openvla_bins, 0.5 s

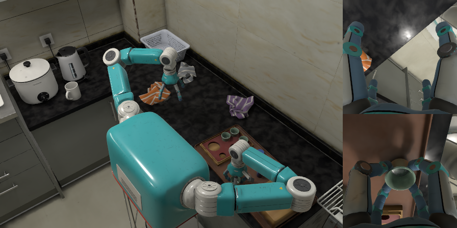R 295 303 1427, 6 72 69, -97 -13 22, 39, tips 0 -26 123, 26 0 123, 0 27 122, -26 0 123. L 1 -114 1596, 7 72 69, 59 53 -61, 126, tips 0 73 123, 73 0 123, 0 -73 123, -73 0 123. Base. Camera 1259, -7 -72 -69

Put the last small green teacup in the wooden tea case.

126 104 107 128 128 128 50 128 128 128 128 128 128 128 128 128 128 128 128 128 128 128 128 128 128 255 128 128 128 128 128 128 128 128 128 128 128 128 128 128 128
